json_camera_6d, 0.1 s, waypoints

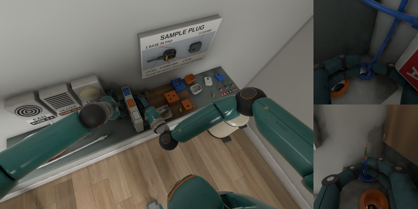R -78 -32 675, -52 -69 50, 7 54 84, 2, tips 0 -11 145, 12 8 146, -12 9 146. L -164 -6 665, 8 -17 98, -40 -91 -12, 19, tips 0 20 129, 12 -16 130, -12 -17 131. Base. Camera 633, 5 -48 -88
{"right": {"position": [-0.078, -0.032, 0.675], "rotation": [0.851, -0.471, 0.230, 0.075, 0.543, 0.836], "gripper": 0.002, "thumb": [0.000, -0.011, 0.145], "index": [0.012, 0.008, 0.146], "middle": [-0.012, 0.009, 0.146]}, "left": {"position": [-0.164, -0.006, 0.665], "rotation": [-0.914, 0.382, 0.139, -0.398, -0.909, -0.124], "gripper": 0.019, "thumb": [0.000, 0.020, 0.129], "index": [0.012, -0.016, 0.130], "middle": [-0.012, -0.017, 0.131]}, "base": [0.000, 0.000, 0.000]}

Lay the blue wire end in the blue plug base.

{"right": {"position": [-0.077, -0.031, 0.674], "rotation": [0.852, -0.469, 0.235, 0.070, 0.546, 0.835], "gripper": 0.000, "thumb": [0.000, 0.014, 0.131], "index": [0.012, -0.010, 0.137], "middle": [-0.012, -0.010, 0.137]}, "left": {"position": [-0.164, -0.004, 0.660], "rotation": [-0.923, 0.367, 0.119, -0.382, -0.913, -0.144], "gripper": 0.020, "thumb": [0.000, 0.020, 0.129], "index": [0.012, -0.017, 0.130], "middle": [-0.012, -0.017, 0.131]}, "base": [0.000, 0.000, 0.001]}
